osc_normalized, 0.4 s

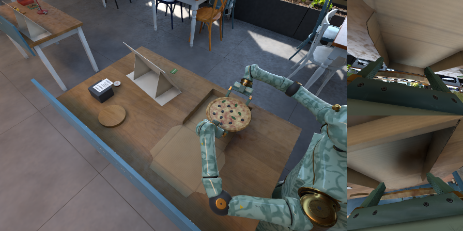R 607 -153 102, -3 71 -71, -100 -3 1, 110. L 605 62 104, 0 -70 -71, 100 0 0, 110. Base. Camera 458 624 924, 37 -47 -80, -78 -63 0

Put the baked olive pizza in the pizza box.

[0.259, -0.137, -0.094, 0.003, -0.004, 0.002, -1.00, 0.255, -0.139, -0.097, 0.014, 0.009, -0.001, -1.00, 0.000, 0.000, 0.000]
